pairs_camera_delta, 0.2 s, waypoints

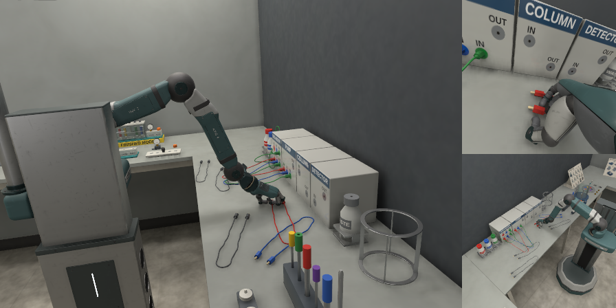R 163 204 1286, 20 73 66, 96 1 -29, 14, tips 17 27 106, 17 68 108, 6 43 74. Base. Camera 588, -8 -95 -30

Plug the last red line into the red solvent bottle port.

position x=-1 y=+1 z=+0 rotation rx=+0.0 ry=+0.0 rz=+0.1 grip=-7 thumb thumb_x=+0 thumb_y=+5 thumb_z=+0 index index_x=+0 index_y=-5 index_z=+0 middle middle_x=+0 middle_y=+0 middle_z=+0 | base forward=+0 left=+0 turn_left=+0.0
